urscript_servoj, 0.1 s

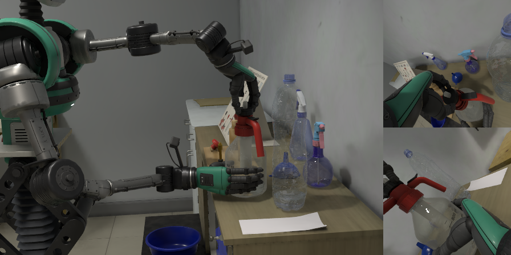R joints 16 19 -48 86 105 52 10, 567 -76 933, 87 49 0, 49 -87 2, 96, tips 15 -15 121, 21 108 122, 4 108 124, -13 107 122, -27 104 103. L joints 97 -9 -92 54 59 -99 100, 570 -73 1099, 0 0 -100, -76 -65 0, 34, tips 16 -22 124, 24 -72 125, 6 -70 125, -10 -40 59, -21 -40 54. Torso joints 340. Base. Camera 363 -1371 1331, 5 98 -21, 100 -6 -5
servoj([0.2744, 0.3265, -0.8445, 1.4987, 1.8381, 0.9023, 0.1796]) # right
rq_move(0) # right
set_thumb([0.015, -0.015, 0.121]) # right
set_index([0.021, 0.108, 0.122]) # right
set_middle([0.004, 0.108, 0.124]) # right
set_ring([-0.013, 0.107, 0.122]) # right
set_little([-0.027, 0.104, 0.103]) # right
servoj([1.6956, -0.1495, -1.5995, 0.9477, 1.0293, -1.7252, 1.7509]) # left
rq_move(165) # left
set_thumb([0.016, -0.022, 0.124]) # left
set_index([0.024, -0.072, 0.125]) # left
set_middle([0.006, -0.070, 0.125]) # left
set_ring([-0.010, -0.040, 0.059]) # left
set_little([-0.021, -0.040, 0.054]) # left
set_torso([0.340])
set_base([0.000, 0.000, 0.0000])

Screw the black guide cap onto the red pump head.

servoj([0.2730, 0.3271, -0.8433, 1.4999, 1.8415, 0.9012, 0.1804]) # right
rq_move(8) # right
set_thumb([0.015, -0.005, 0.123]) # right
set_index([0.020, 0.101, 0.124]) # right
set_middle([0.004, 0.105, 0.124]) # right
set_ring([-0.013, 0.102, 0.123]) # right
set_little([-0.028, 0.103, 0.103]) # right
servoj([1.7002, -0.0190, -1.6017, 1.1478, 1.0197, -1.5987, 1.5934]) # left
rq_move(204) # left
set_thumb([0.016, -0.033, 0.122]) # left
set_index([0.023, -0.065, 0.124]) # left
set_middle([0.006, -0.066, 0.124]) # left
set_ring([-0.010, -0.041, 0.056]) # left
set_little([-0.021, -0.041, 0.052]) # left
set_base([0.000, 0.000, -0.0001])
